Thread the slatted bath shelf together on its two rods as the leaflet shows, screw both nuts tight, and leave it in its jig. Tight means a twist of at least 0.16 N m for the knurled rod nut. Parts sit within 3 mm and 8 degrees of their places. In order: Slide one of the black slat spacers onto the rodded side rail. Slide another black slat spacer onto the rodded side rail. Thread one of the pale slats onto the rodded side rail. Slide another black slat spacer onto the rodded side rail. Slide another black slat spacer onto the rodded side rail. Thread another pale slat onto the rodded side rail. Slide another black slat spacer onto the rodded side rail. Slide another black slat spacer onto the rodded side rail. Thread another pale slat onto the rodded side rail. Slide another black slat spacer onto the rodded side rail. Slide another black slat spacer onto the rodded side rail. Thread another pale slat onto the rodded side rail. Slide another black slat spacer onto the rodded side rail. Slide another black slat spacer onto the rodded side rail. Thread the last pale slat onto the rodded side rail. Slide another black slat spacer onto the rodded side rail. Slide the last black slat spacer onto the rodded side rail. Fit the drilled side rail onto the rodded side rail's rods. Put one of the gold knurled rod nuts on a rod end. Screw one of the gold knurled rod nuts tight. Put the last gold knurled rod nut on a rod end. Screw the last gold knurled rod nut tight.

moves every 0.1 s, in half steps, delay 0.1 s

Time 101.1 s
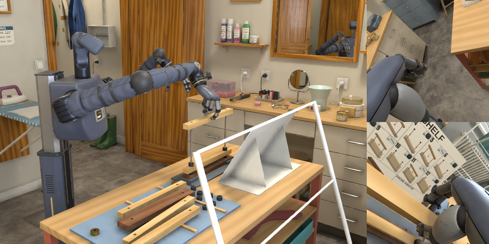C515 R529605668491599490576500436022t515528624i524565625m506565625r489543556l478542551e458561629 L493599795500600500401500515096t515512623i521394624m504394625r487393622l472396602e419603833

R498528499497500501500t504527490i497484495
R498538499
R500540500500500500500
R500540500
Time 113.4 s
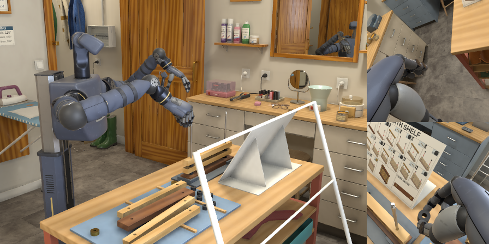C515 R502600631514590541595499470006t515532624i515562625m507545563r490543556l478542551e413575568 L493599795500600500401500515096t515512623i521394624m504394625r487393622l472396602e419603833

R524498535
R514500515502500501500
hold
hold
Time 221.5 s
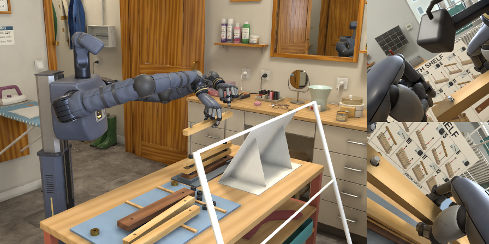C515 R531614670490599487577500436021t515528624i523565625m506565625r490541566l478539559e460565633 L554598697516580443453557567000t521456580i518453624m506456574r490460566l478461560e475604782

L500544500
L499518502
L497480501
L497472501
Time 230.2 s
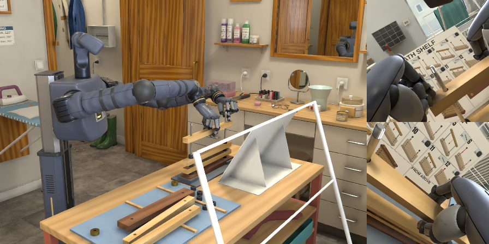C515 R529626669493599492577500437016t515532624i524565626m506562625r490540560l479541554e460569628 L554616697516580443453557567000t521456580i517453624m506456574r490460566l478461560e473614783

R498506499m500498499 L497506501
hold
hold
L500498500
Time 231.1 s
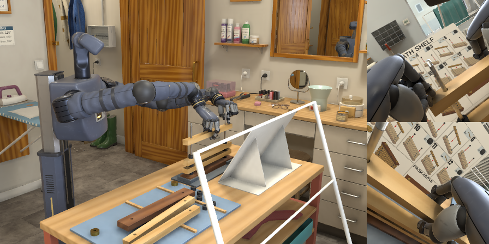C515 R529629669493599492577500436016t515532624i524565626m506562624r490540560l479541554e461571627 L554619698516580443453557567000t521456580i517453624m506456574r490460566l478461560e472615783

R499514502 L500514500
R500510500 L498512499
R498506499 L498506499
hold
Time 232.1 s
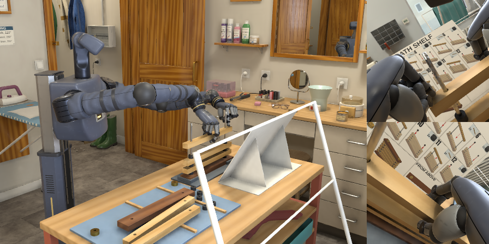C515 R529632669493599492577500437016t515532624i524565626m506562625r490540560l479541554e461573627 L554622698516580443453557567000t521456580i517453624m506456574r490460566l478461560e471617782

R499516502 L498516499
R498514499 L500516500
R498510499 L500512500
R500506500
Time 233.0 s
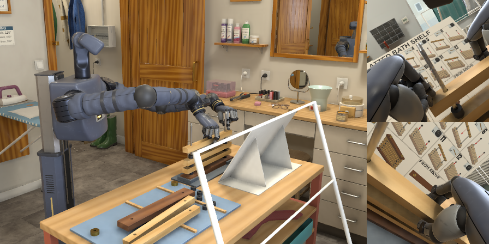C515 R529636669493599492577500437016t515532624i524565626m506562625r490540560l479541554e462575627 L554626698516580443453557567000t521456580i517453624m506456574r490460566l478461560e471619782

R500514500m500499499 L498516499
R499516502 L499516502
R499514502 L499514502
R498510499 L500510500
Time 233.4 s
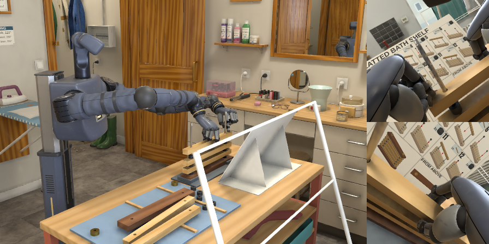C515 R529639669493599492577500437016t515532624i524565626m506562624r490540560l479541554e462576627 L554629698516580443453557567000t521456580i517453624m506456574r490460566l478461560e470621782

R498506499 L498506499
hold
hold
hold
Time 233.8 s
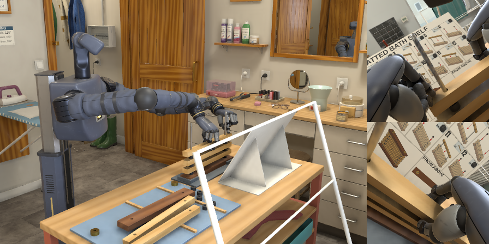C515 R529640669493599492577500437016t515532624i524565626m506562624r490540560l479541554e462577627 L554631697516580443453557567000t521456580i517453624m506456574r490460566l478461560e470621782

R499500502 L500502500
Rt500495500i500504500m500504500 L500502500
R500500500t500489500i500510499m500512500r500500502l500499502
Rt500489500i500511499m500513500r500501503l500498503
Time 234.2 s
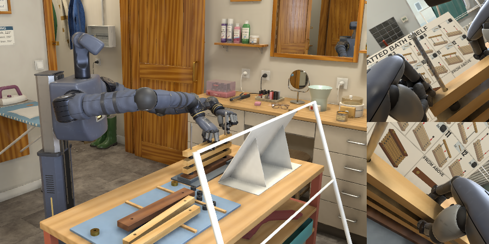C515 R529640669493599492577500437020t515530624i524567626m506564624r490540560l479541554e462577627 L554631697516580443453557567000t521456580i517453624m506456574r490460566l478461560e470621781

R500500500i500505500m500511500r500501503
Rm500503500r499501503l500499502
Rm500499501r500500502l500500502
Ri500499500m500497501r500500502
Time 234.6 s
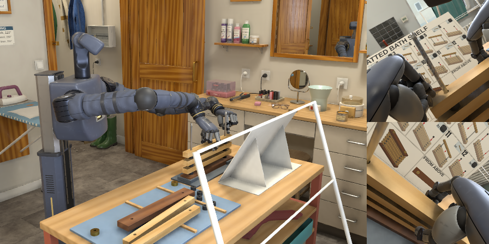C515 R529640669494599492577500437039t515521624i524574625m506576624r490541564l479539557e462577627 L554631698516580443453557567000t521456580i517453624m506456574r490460566l478461560e470621781

Rl500500502
Rr500500501 L499498502
L498488508
L494474518
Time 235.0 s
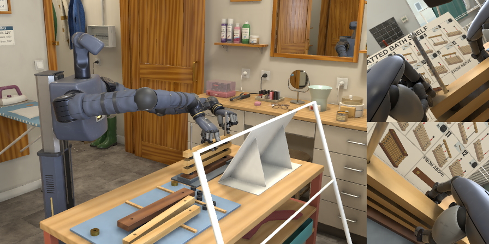C515 R529640669493599492577500437038t515521624i524574625m506573625r490541566l478539560e462577627 L554631698516580443453557567000t521456580i517453624m506456574r490460566l478461560e470621782

L488466532e492482534
R498496499 L481464549
R498484499 L474464568
R498470499 L467466580
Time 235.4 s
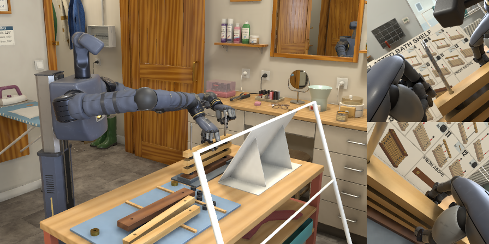C515 R529640669493599492577500437038t515521624i524574625m506573625r490541566l478539560e462576627 L551624706516580443453557567000t521456580i517453624m506456574r490460566l478461560e467618791

R498454499499500502500e495472501 L460466588
R498446496498500503500e494466503 L455468589502498501500
R499448495495500504500 L453474577507490504500
R497458494493500505500 L456478564513480505500
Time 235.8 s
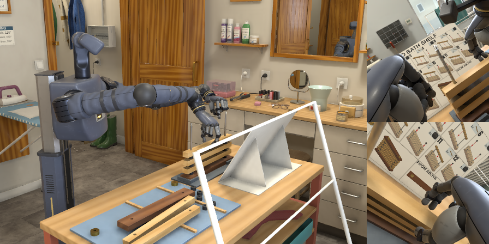C515 R529630669492599491577500436038t515521624i524574625m506573625r490541566l478539560e461571628 L542617725517581444452557567000t521456580i517453624m506456574r490460566l478461560e457615807

R499476495 L451480564518472508500
L443478573520470509500
L439478578520472509500
L438478579519472511500
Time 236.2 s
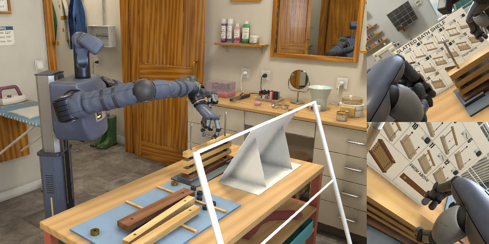C515 R529626668490599488577500437038t515521624i524574625m506573625r490541566l478539560e461569628 L531613740522588459436545562000t521456580i517453624m506456574r490460566l478461560e443605822

L439478580518470513500
L439478580517470515500
L440478579517472515500
L440478579517472515500
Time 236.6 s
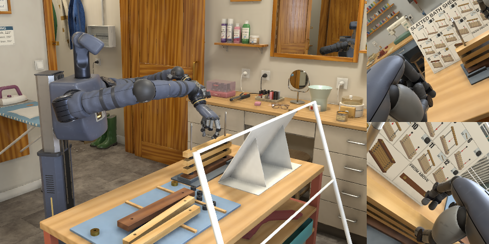C515 R529626668490599488577500437038t515521624i524574625m506573625r490541566l478539560e461569628 L518609758521595475420531551000t521456580i517453624m506456574r490460566l478461560e428595831

L442478580516472516500
L441478581513472517500
L443478578513472517500
L445482574513472517500
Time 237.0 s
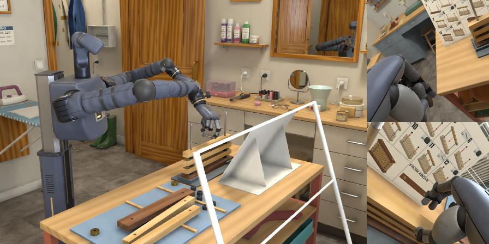C515 R529626668490599488577500437038t515521624i524574625m506573625r490541566l478539560e461569628 L505604775514598489408517535000t521456580i517453624m506456574r490460566l478461560e414587835

L454484563510476515500
L463486552509482512500
L472490539506488510500e483496502
L481492528505490507500
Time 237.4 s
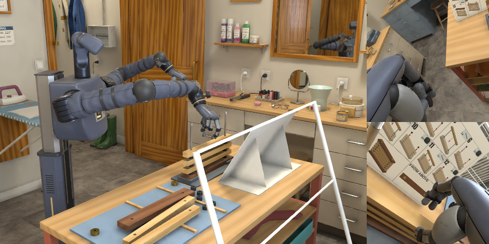C515 R528626668490599488577500437038t515521624i524574625m506573625r490541566l478539560e461569628 L495601789506600498402506521000t521456580i517453624m506456574r490460566l478461560e406584836

L489496515
hold
hold
L501500498
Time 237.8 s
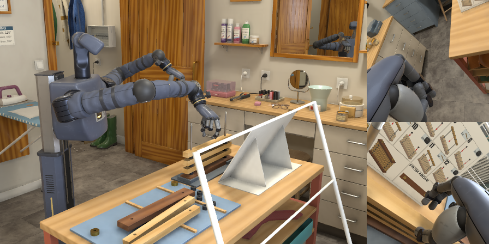C515 R529626668490599488577500437038t515521624i524574625m506573625r490541566l478539560e461569628 L493600791503600500402503518000t521456580i517453624m506456574r490460566l478461560e406584836

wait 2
Rt500499501i499501501m500499500
Rt500492502i498509502m499490495
Rt500481501i496521501m499478479
Rt500474499i495526498m499473460
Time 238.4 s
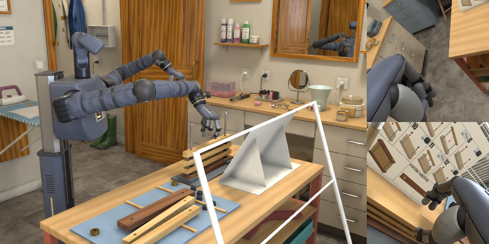C515 R529626668490599488577500437042t515516625i523579627m506567622r490541566l478539560e461569628 L494600791503600500402503518000t521456580i517453624m506456574r490460566l478461560e406584836

Rt500475497i494522496m500481457
Ri498513497m500493473
Ri497505498m501499489
Ri498501500m501500496
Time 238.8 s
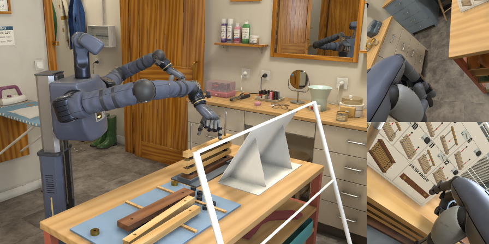C515 R529626668490599488577500437070t515489623i517606624m505544577r490541566l478539560e461569628 L494600791503600500402503518000t521456580i517453624m506456574r490460566l478461560e406584836

Ri498500500
R500496500t500509502i499490502
R500482500t501517502i500488502
R500460500i500488501
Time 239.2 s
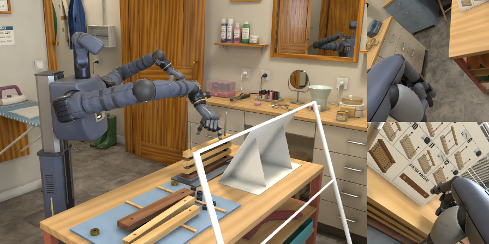C515 R529626668490599488577500437064t515492624i515600625m506544575r490541566l478539560e461569628 L494600791503600500402503518000t521456580i517453624m506456574r490460566l478461560e406584836

R500436500t500511500i500489500
R498416499t500509500i500489500e489458507
R491398492t500510500i500489500e482446503
R483392478500498500500t500511500i500489500e475446483
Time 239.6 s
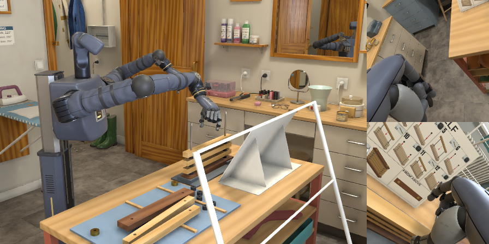C515 R529611668490599488577500437041t515508625i515585626m506544575r490541566l478539560e458560629 L494600791503600500402503518000t521456580i517453624m506456574r490460566l478461560e406584836

R461420452507486495500t500509500i500488500e461458420
R440454428515470490500t500508500i500495500e443478360
R425482406520464489500t500506500i500494500e423502330
R418494394522462490500t500504499i500492499m500500499l500500499e404526326 L499496495500500500500
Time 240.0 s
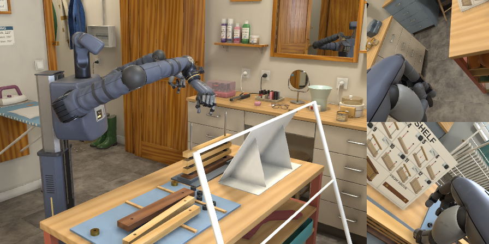C515 R519596657497600493586499448024t515519625i515574626m506544574r490541566l478539560e447555605 L494601792503600500402503518000t521456580i517453624m506456574r490460566l478461560e406584836

R419510393524460491500t500501500i500498500m499500500l501500500e388548335
R426524397526458492500t500501500i499500500m499500500e375566353
R452556407526458495500i500502500m500500501
R485588419525458496500
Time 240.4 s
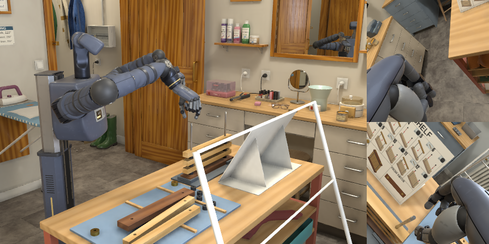C515 R504599635503599511597500475020t515522625i515571626m506543574r490541566l479539560e422568574 L493600791503600499402503518000t521456580i517453624m506456574r490460566l478461560e406584836

R509612429524460498500
R521616436524462498500
R523618441525462501500
R524620442524462502500
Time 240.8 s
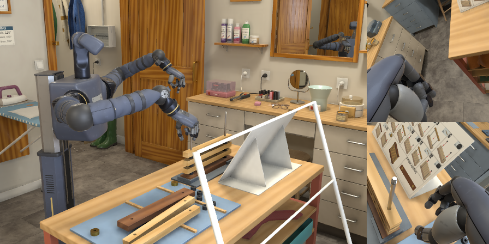C515 R506625620497595531600501508019t515522625i516571625m506543575r490541566l479539560e412585566 L494600791503600499402503518000t521456580i517453624m506456574r490460566l478461560e406584836

R521614448521468503500e508554502
R519606460518472501500e520548509
R512594475511482502500e517542510
R505584487e516534509
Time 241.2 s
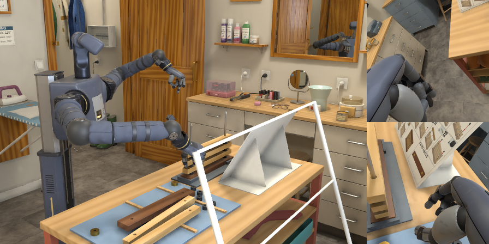C515 R509645612488590541596500527019t515522625i516571625m506543575r490541566l479539560e415596567 L494600791503600500402503518000t521456580i517453624m506456574r490460566l478461560e406584836

R500564496
R499544497
R498524499
R500508500
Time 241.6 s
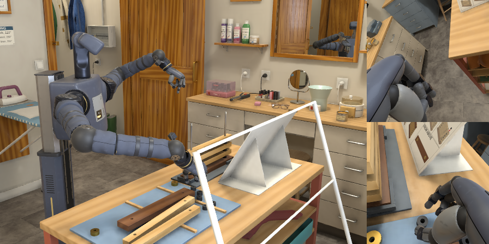C515 R509657611487590542596501528019t515522625i516571625m506543575r490541566l479539560e416600568 L494600791503600499402503518000t521456580i517453624m506456574r490460566l478461560e406584836

hold
hold
R502512501 L500500500
R502524501
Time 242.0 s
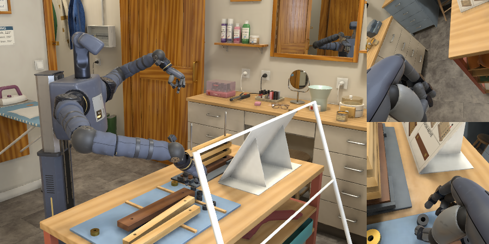C515 R510658611487590542596500528019t515522625i516571625m506543575r490541566l479539560e417600568 L494600791503600499402503518000t521456580i517453624m506456574r490460566l478461560e406584836

R500526500
R500518500t500506500i500497500
R500510500501500498500i500496500
Rt500506500
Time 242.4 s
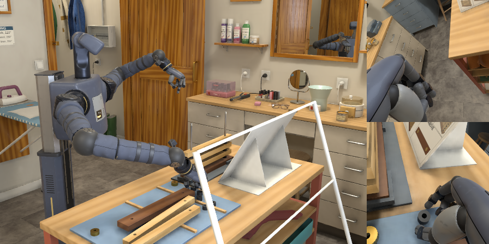C515 R510663611488590542596500528014t515526625i516569625m506543575r490541566l479539560e417602569 L494600791503600500402503518000t521456580i517453624m506456574r490460566l478461560e406584836

Rt499506500i499496500
Ri499496500
Rt500505500i500496500
Rt500506499i501495500
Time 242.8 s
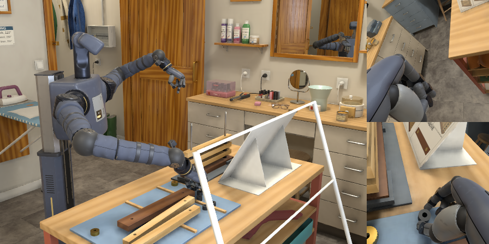C515 R510663611488590542596500528008t515531625i515565626m506543575r490541566l479539560e417602569 L494600791503600499402503518000t521456580i517453624m506456574r490460566l478461560e406584836

Rt500504498i500497499m500500499
Rt501509497i501492497m500500498r500500499l500501498
Rt501513495i502486495m500500497r500500497l500500497
R500496500t501512497i502488497m500500497
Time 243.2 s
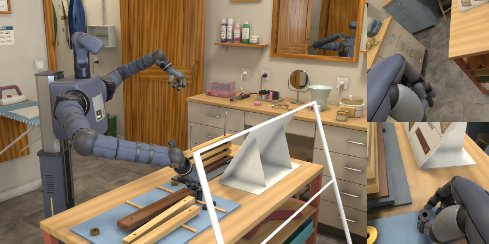C515 R510663611488590542596500528005t515533624i515564625m506544573r490541565l479539558e417602569 L494600791503600499402503518000t521456580i517453624m506456574r490460566l478461560e406584836

R500484500t500507498i501493498m500500497r500500497l501500497
R499466502t500506499i500495499m500500497r500500497
R499442502m500500497l500500498
R495422504i501494499m500500497r500500497l500501498e489466491
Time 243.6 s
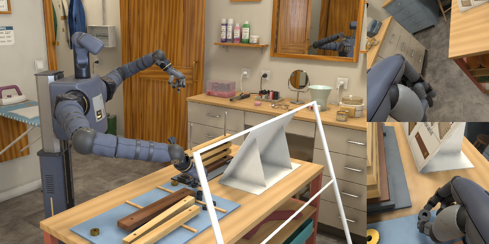C515 R510656611488590542596500528006t515533624i515564625m506544569r491541561l479539555e416600568 L494600791503600500402503518000t521456580i517453624m506456574r490460566l478461560e406584836

R488402512500512500500m500500497e480452486
R479390520499526502500
R472380528500536500500t501507498i501493498m500501498r499501499l500501499
R466376534500540500500t501508497i501492497m500501498r499501499l500501499
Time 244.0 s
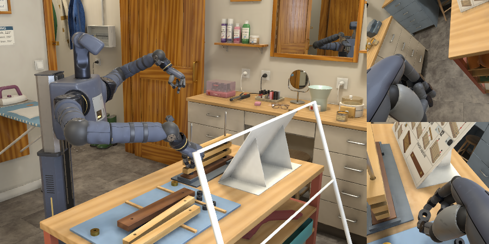C515 R506633615495590543599500512006t515533625i515564626m507544566r490541559l479540553e409589565 L494600791503600499402503518000t521456580i517453624m506456574r490460566l478461560e406584836

R465374535502542501500t501510497i501490497m500501497r499501498l500501498
R467376536502542501500t501511497i501489497r500501498
R477388540502542501500t501513496i502488496e500452504
R488404544502540501500t501514496i502486496m500500499r500501499
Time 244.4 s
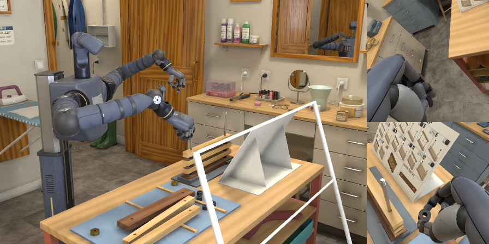C515 R500608623509590543598499481006t515533624i515564625m507545563r490542557l478541551e405580564 L494600791503600500402503518000t521456580i517453624m506456574r490460566l478461560e406584836

R508434553502526501500r500501499
R528462560i502487496
R534484550
R527496534t501509497i502491497l500501499
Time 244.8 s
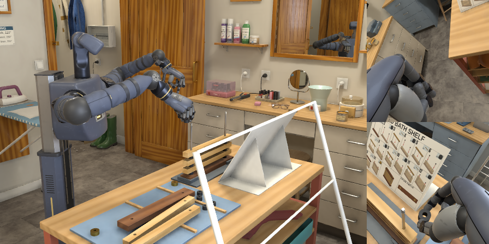C515 R504598634513590542595500470006t515533624i515564625m507545563r490543556l479541551e415574568 L494600791503600499402503518000t521456580i517453624m506456574r490460566l478461560e406584836

R513500517t501505499i501494499
Rm500500501r500500501l500500501
hold
Rt500506498m500499502
